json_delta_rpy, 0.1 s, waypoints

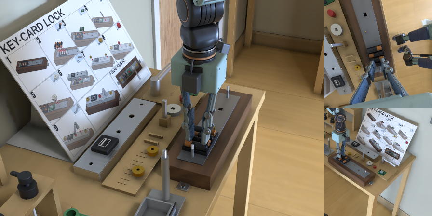R 387 -163 86, 0 0 -100, -98 20 0, 22. Base. Camera 282 591 668, 19 -80 -56, -98 -21 -3

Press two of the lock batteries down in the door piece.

{"arm": {"position": {"x": 0.2, "y": -0.1, "z": -20.8}, "rotation": {"roll": 0.0, "pitch": -0.1, "yaw": -0.5}}, "base": {"forward": 0.1, "left": 0.3, "turn_left": 0.0}}
